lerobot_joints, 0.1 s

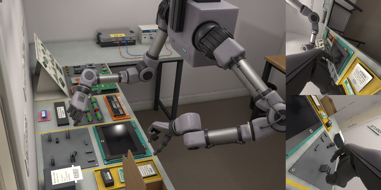R joints 12 4 79 -135 64 78, 547 -104 84, 48 -2 -87, 13 99 5, 24, tips 15 19 124, 23 73 126, 5 43 75, -11 40 67, -27 37 60. L joints -43 53 123 -102 30 78, 268 230 136, 58 0 -82, 0 100 0, 49, tips 15 -3 125, 24 -90 126, 5 -43 75, -11 -40 67, -27 -38 60. Torso joints 546. Base. Camera 671 1178 978, -30 -81 -51, -95 32 5
{"right_j1.pos": 12.4, "right_j2.pos": 4.2, "right_j3.pos": 79.5, "right_j4.pos": -135.0, "right_j5.pos": 64.3, "right_j6.pos": 78.3, "right_grip.pos": 25, "right_thumb_x.pos": 15.3, "right_thumb_y.pos": 19.5, "right_thumb_z.pos": 124.2, "right_index_x.pos": 22.8, "right_index_y.pos": 73.0, "right_index_z.pos": 125.9, "right_middle_x.pos": 5.0, "right_middle_y.pos": 43.5, "right_middle_z.pos": 74.6, "right_ring_x.pos": -11.3, "right_ring_y.pos": 40.0, "right_ring_z.pos": 66.6, "right_little_x.pos": -27.0, "right_little_y.pos": 37.4, "right_little_z.pos": 60.0, "left_j1.pos": -43.5, "left_j2.pos": 52.7, "left_j3.pos": 123.1, "left_j4.pos": -102.3, "left_j5.pos": 29.9, "left_j6.pos": 77.5, "left_grip.pos": 51, "left_thumb_x.pos": 14.7, "left_thumb_y.pos": -2.9, "left_thumb_z.pos": 124.6, "left_index_x.pos": 24.4, "left_index_y.pos": -89.9, "left_index_z.pos": 125.7, "left_middle_x.pos": 5.0, "left_middle_y.pos": -43.5, "left_middle_z.pos": 74.6, "left_ring_x.pos": -11.3, "left_ring_y.pos": -39.9, "left_ring_z.pos": 66.6, "left_little_x.pos": -27.0, "left_little_y.pos": -37.6, "left_little_z.pos": 59.7, "t1.pos": 546.1, "forward.pos": 0.0, "left.pos": 0.0, "turn_left.pos": 0.0}

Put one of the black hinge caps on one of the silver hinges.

{"right_j1.pos": 21.2, "right_j2.pos": 0.9, "right_j3.pos": 65.1, "right_j4.pos": -136.8, "right_j5.pos": 59.7, "right_j6.pos": 76.4, "right_grip.pos": 25, "right_thumb_x.pos": 15.2, "right_thumb_y.pos": 19.6, "right_thumb_z.pos": 124.2, "right_index_x.pos": 22.8, "right_index_y.pos": 73.7, "right_index_z.pos": 125.3, "right_middle_x.pos": 5.0, "right_middle_y.pos": 43.3, "right_middle_z.pos": 75.0, "right_ring_x.pos": -11.3, "right_ring_y.pos": 40.2, "right_ring_z.pos": 66.9, "right_little_x.pos": -27.0, "right_little_y.pos": 37.4, "right_little_z.pos": 60.3, "left_j1.pos": -43.5, "left_j2.pos": 52.7, "left_j3.pos": 123.0, "left_j4.pos": -102.0, "left_j5.pos": 30.0, "left_j6.pos": 77.4, "left_grip.pos": 51, "left_thumb_x.pos": 15.1, "left_thumb_y.pos": -2.4, "left_thumb_z.pos": 124.6, "left_index_x.pos": 24.6, "left_index_y.pos": -90.1, "left_index_z.pos": 125.7, "left_middle_x.pos": 5.0, "left_middle_y.pos": -43.5, "left_middle_z.pos": 74.7, "left_ring_x.pos": -11.3, "left_ring_y.pos": -39.9, "left_ring_z.pos": 66.7, "left_little_x.pos": -27.1, "left_little_y.pos": -37.6, "left_little_z.pos": 59.8, "t1.pos": 546.1, "forward.pos": 0.1, "left.pos": 0.0, "turn_left.pos": 0.0}
